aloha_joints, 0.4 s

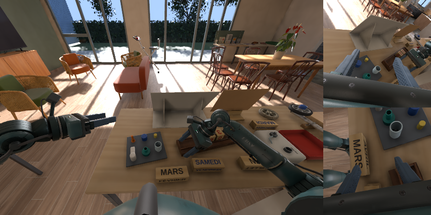R joints 25 43 -29 114 -100 87 -47, 392 -142 132, -2 58 -82, 100 2 -1, 73. L joints 11 64 -10 135 -104 40 15, 436 167 306, 62 -70 -35, -64 -71 29, 73. Torso joints 422. Base. Camera 116 -9 584, 79 -8 -61, -10 -99 0
[0.199, 1.118, -0.175, 2.348, -1.823, 0.696, 0.266, 0.67, 0.438, 0.749, -0.507, 1.987, -1.754, 1.510, -0.826, 0.67, 0.422, 0.000, 0.000, 0.000]

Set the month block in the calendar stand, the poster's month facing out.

[0.199, 1.118, -0.176, 2.348, -1.824, 0.697, 0.266, 0.67, 0.399, 0.630, -0.685, 2.197, -2.039, 1.520, -0.514, 0.67, 0.422, 0.000, 0.000, 0.000]
